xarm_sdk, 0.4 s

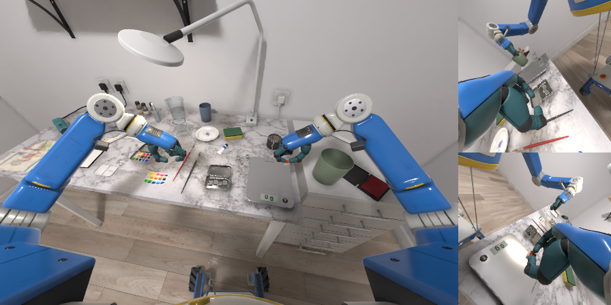R 468 -187 139, 0 9 -100, 0 100 9, 4, tips 18 33 107, 18 59 109, 7 45 63. L 472 186 137, 0 -9 -100, 0 100 -9, 13, tips 17 -27 107, 17 -67 108, 6 -44 74. Base. Head 0 45. Camera 134 -2 518, 71 0 -71, 0 -100 0
right.set_servo_cartesian([467.9, -187.3, 139.0, 175.0, 0.0, 179.9])
right.set_gripper_position(35)
right.move_thumb(18.1, 32.7, 106.8)
right.move_index(18.1, 58.5, 108.7)
right.move_middle(6.5, 44.8, 62.8)
left.set_servo_cartesian([471.6, 185.6, 136.8, -175.1, 0.0, 180.0])
left.set_gripper_position(117)
left.move_thumb(17.5, -27.0, 106.8)
left.move_index(17.2, -66.5, 108.3)
left.move_middle(6.4, -43.8, 74.3)
base.move(0.0, 0.0, 0.0)
head.move(0.0, 44.9)

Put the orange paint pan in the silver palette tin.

right.set_servo_cartesian([467.9, -187.5, 138.9, 174.9, -0.1, 179.9])
right.set_gripper_position(0)
right.move_thumb(18.1, 38.7, 103.5)
right.move_index(19.3, 51.8, 105.4)
right.move_middle(6.5, 44.8, 62.7)
left.set_servo_cartesian([471.5, 185.1, 137.0, -175.1, 0.0, 180.0])
left.set_gripper_position(119)
left.move_thumb(17.4, -26.8, 106.9)
left.move_index(16.9, -66.4, 108.2)
left.move_middle(6.4, -43.9, 74.5)
base.move(6.3, 127.6, -2.3)
head.move(0.1, 44.9)
